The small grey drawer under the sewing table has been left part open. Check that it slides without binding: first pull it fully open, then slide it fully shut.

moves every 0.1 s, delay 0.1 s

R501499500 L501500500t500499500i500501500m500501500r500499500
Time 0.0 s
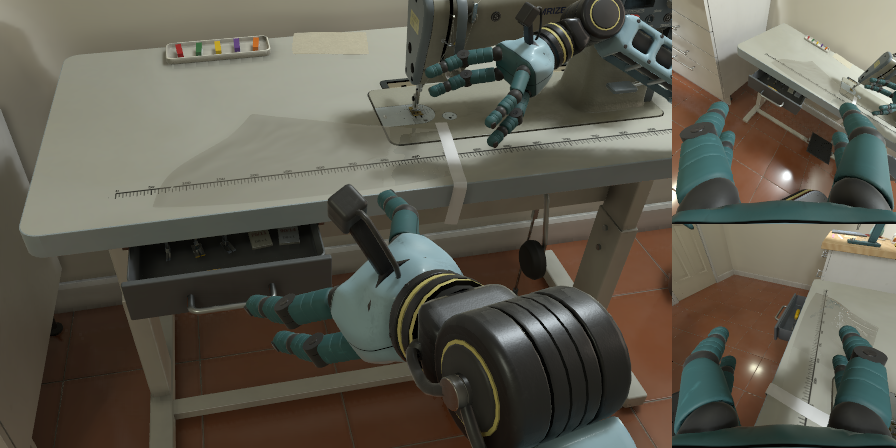C540 R543614445417534457451492587112t519434631i519566631m481566631r481434631e655627448 L499590340461548578577470557112t519566631i519434631m481434631r481566631e545614245

L499506503502499498500t500488500i500512500m500512500r500488500
L497516508504497495500t500488500i500512500m500512500r500488500
L493530514507495491500t500489500i500511500m500511500r500489500
L489541519510494487500t500489500i500511500m500511500r500489500
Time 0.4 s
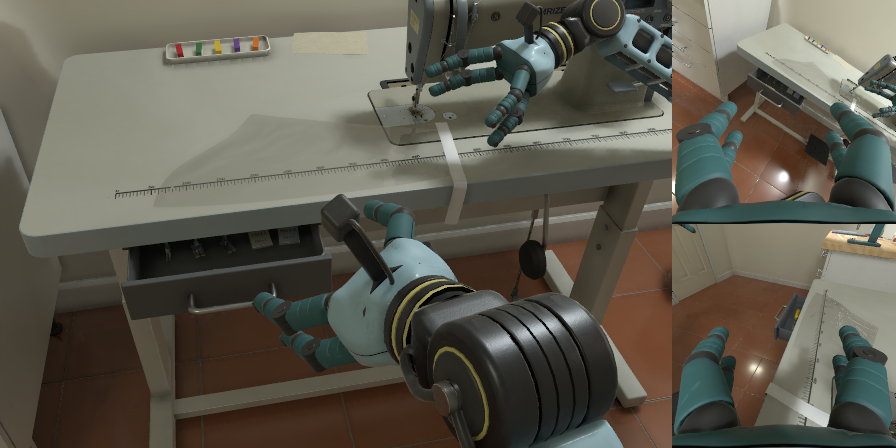C540 R543614445417534457451492587112t519434631i519566631m481566631r481434631e655627448 L498593342461547579574466557095t519555631i519444631m481444631r481556631e546614245

L487548523512492484500t500489500i500511500m500511500r500489500
L486552525514491483500t500489500i500511500m500511500r500489500
L485554527514491483500t500489500i500511500m500511500r500489500
L485555528514491483500t500489500i500511500m500511500r500489500
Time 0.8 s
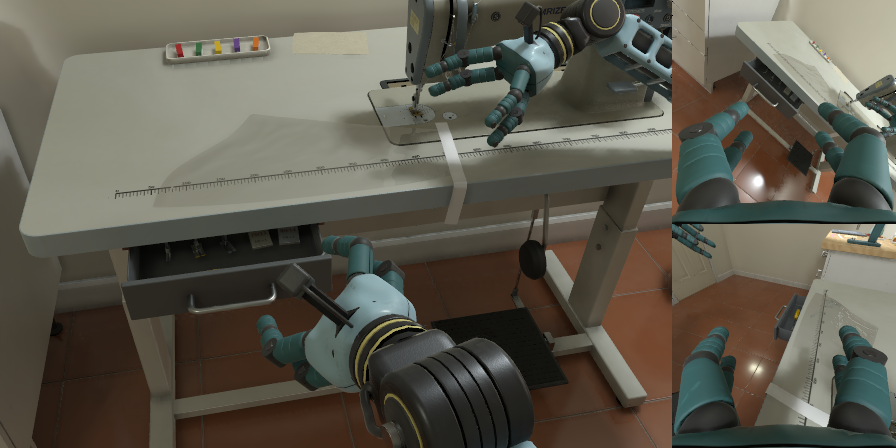C540 R543614445417534457451492587112t519434631i519566631m481566631r481434631e655626448 L493608350462543582562446557069t519542631i519456631m481456631r481544631e549620246

L485554528514491483500t500490500i500511500m500511500r500489500
L485554528514491482500t500495500i500505500m500505500r500495500
L484553529514491482500t500496500i500505500m500505500r500495500
L484553531514491482500t500496499i500505499m500505499r500495499
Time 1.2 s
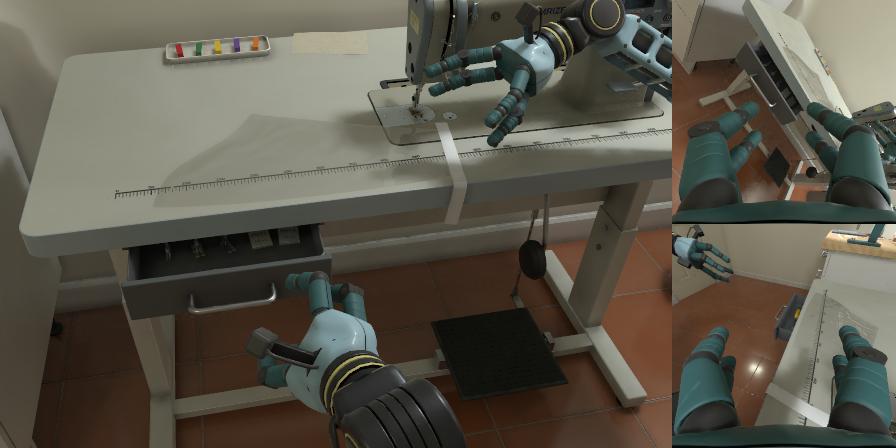C540 R543614445417534457451492587112t519434631i519566631m481566631r481434631e655626448 L488626359462538584543426552049t519531631i519466632m481466632r481534632e550628252

L483552532514491482500t500489498i500516497m500516497r500484497
L483551534513491483500t500496499i500507499m500507499r500493499e504529540
R501500499 L483549536513491483500t500503500i500498500m500498500r500502500
L482548537513491483500t500506501i500494501m500494501r500506501
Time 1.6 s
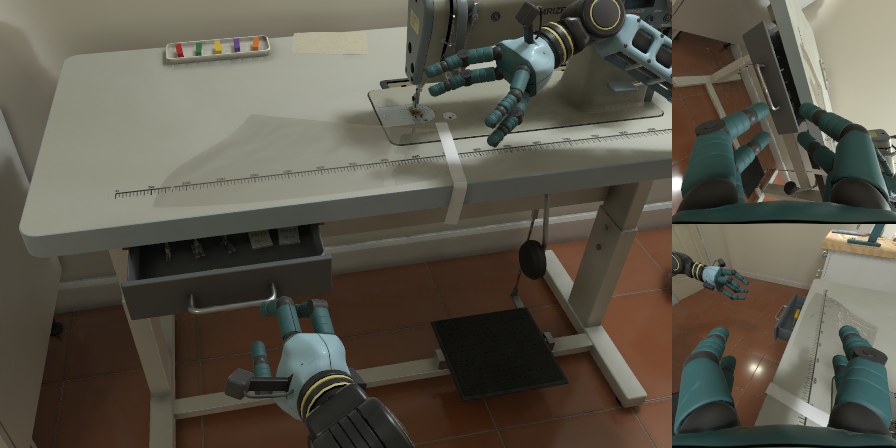C540 R543614445417534457451492587112t519434631i519566631m481566631r481434631e655626448 L482643370461532586522412543032t519524630i519476630m481476630r481524630e552638263

L481544538513491483500
L481539538513491483500
L483530535510493487500
L486520529506495492500
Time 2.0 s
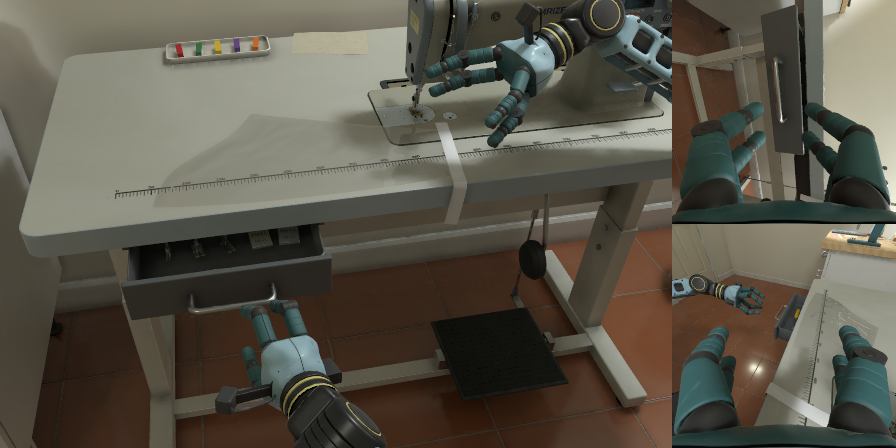C540 R543614445417534457451492587112t519434631i519566631m481566631r481434631e655627448 L475657382458527587501405530042t519529631i519471631m481471631r481529631e552645278

L491511520
L495505511
L498502504
hold
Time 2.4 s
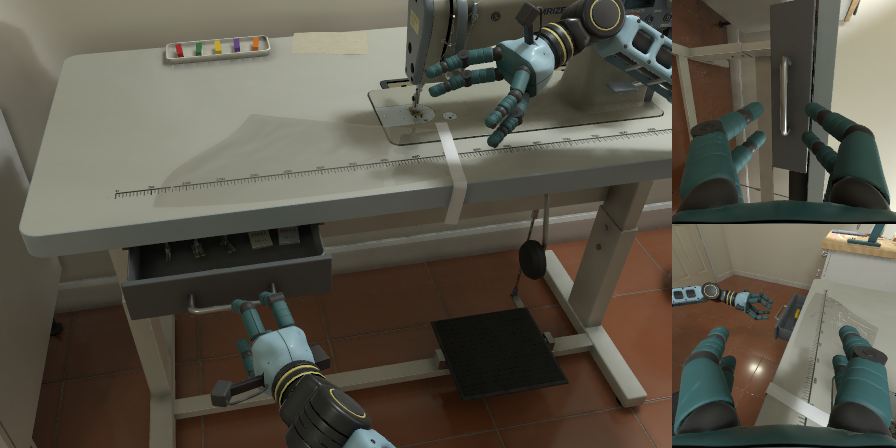C540 R543614445417534457451492587112t519434631i519566631m481566631r481434631e655627448 L472661389457526587495404527042t519529631i519471631m481471631r481529631e551646288

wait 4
L501498498
hold
hold
L500499499
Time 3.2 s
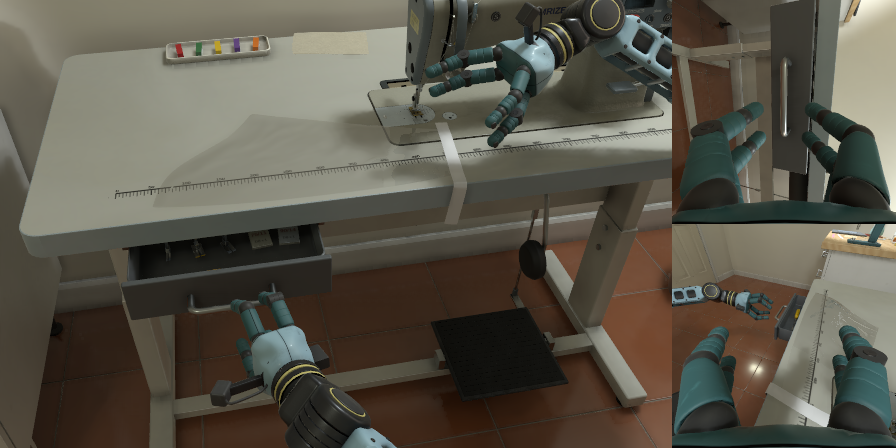C540 R543614445417534457451492587112t519434631i519566631m481566631r481434631e655627448 L472661389457526586495404527042t519529631i519471631m481471631r481529631e551646288

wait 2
L500500501t500499500i500501500m500501500r500499500
L496502507500501500500t500495500i500505500m500505500r500495500
L492504514501502499500
L489505521501503499500t500495500i500505500m500505500r500495500
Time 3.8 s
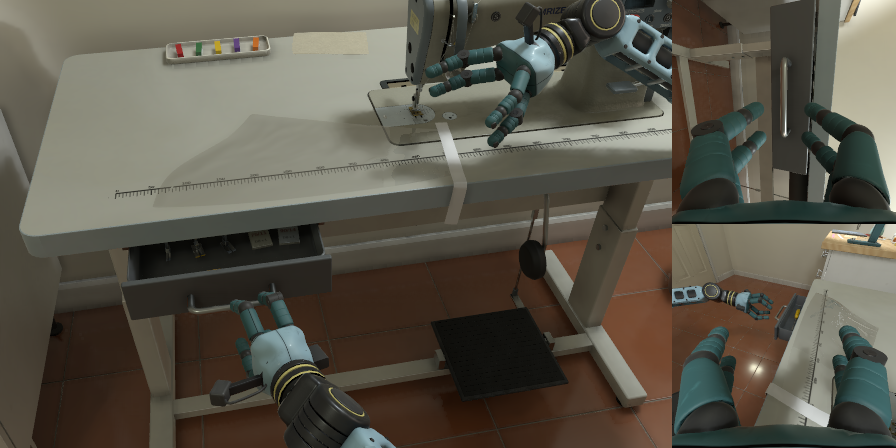C540 R543614445417534457451492587112t519434631i519566631m481566631r481434631e655627448 L472661389457526586495404527040t519528631i519472631m481472631r481528631e550646288

L488506524501503499500t500495500i500505500m500505500r500495500
L488506523500503499500t500495500i500505500m500505500r500495500
L490505520t500495500i500505500m500505500r500495500
L493504515500502500500t500495500i500505500m500505500r500495500
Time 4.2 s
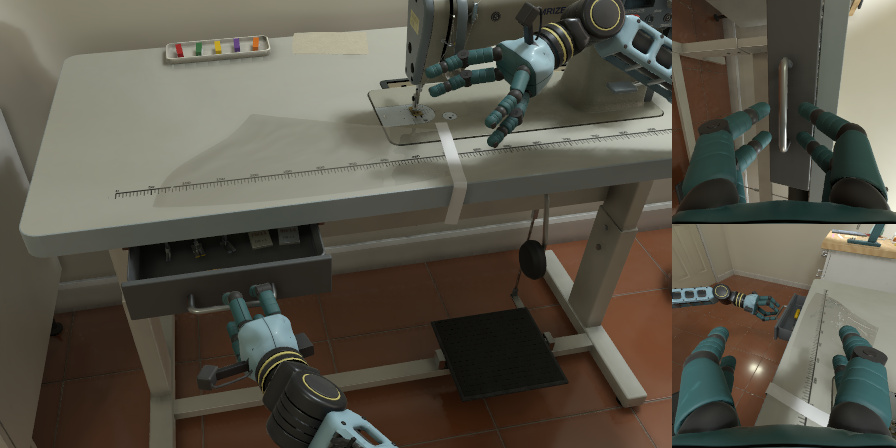C540 R543614445417534457451492587112t519434631i519566631m481566631r481434631e655627448 L468664397460526588495404526027t519521631i519478631m481478631r481522631e545644296

L496502510t500495500i500505500m500505500r500495500
Lt500495500i500505500m500505500r500495500
Lt500495500i500505500m500505500r500495500
Lt500495500i500505500m500505500r500495500
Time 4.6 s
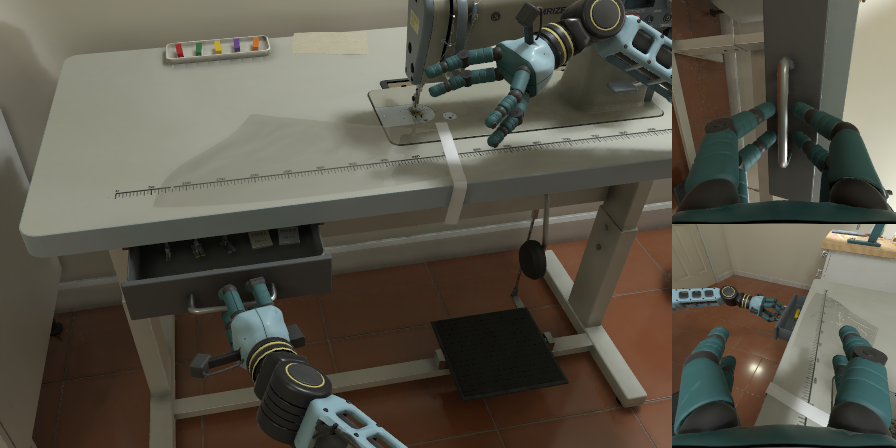C540 R543614445417534457451492587112t519434631i519566631m481566631r481434631e655627448 L466665401462526589495404526015t519515631i519484631m481484631r481516631e543643301

Lt500495500i500505500m500505500r500495500
Lt500495500i500505500m500505500r500495500
Lt500495500i500505500m500505500r500495500
Lt500499500i500499500m500505500r500495500
